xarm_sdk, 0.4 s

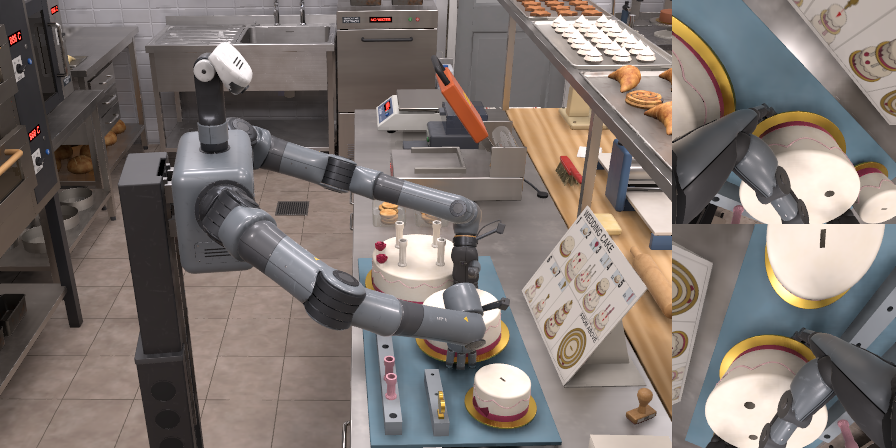R 613 -156 106, 28 90 -33, -10 -32 -94, 96, tips 17 -37 106, 32 131 106, 6 129 109, -21 133 102. L 653 -28 108, -25 -91 -32, -10 -31 95, 96, tips 17 37 106, 32 -130 105, 6 -130 109, -21 -134 101. Base. Camera 147 -1612 1138, 10 89 -45, 99 -12 -2
right.set_servo_cartesian([613.2, -156.2, 106.3, -109.6, 0.0, -17.3])
right.set_gripper_position(850)
right.move_thumb(16.6, -36.9, 106.2)
right.move_index(31.9, 130.5, 105.8)
right.move_middle(5.6, 128.8, 108.5)
right.move_ring(-20.8, 133.2, 102.1)
left.set_servo_cartesian([653.2, -28.4, 107.8, 108.9, -0.7, -15.6])
left.set_gripper_position(850)
left.move_thumb(16.6, 37.0, 106.1)
left.move_index(31.9, -130.4, 105.5)
left.move_middle(5.6, -129.7, 108.6)
left.move_ring(-20.9, -134.0, 101.4)
base.move(0.0, 0.0, 0.0)

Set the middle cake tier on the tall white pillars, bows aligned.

right.set_servo_cartesian([611.6, -152.9, 139.4, -104.2, -0.1, -17.3])
right.move_thumb(16.7, -36.8, 106.4)
right.move_index(30.9, 121.2, 111.9)
right.move_middle(5.6, 125.9, 109.5)
right.move_ring(-19.8, 123.2, 109.2)
left.set_servo_cartesian([649.3, -34.8, 139.9, 103.5, -0.7, -15.5])
left.move_thumb(16.7, 37.1, 106.2)
left.move_index(30.9, -125.5, 109.0)
left.move_middle(5.6, -127.0, 109.8)
left.move_ring(-19.8, -119.9, 110.4)
base.move(-0.1, 0.0, 0.0)
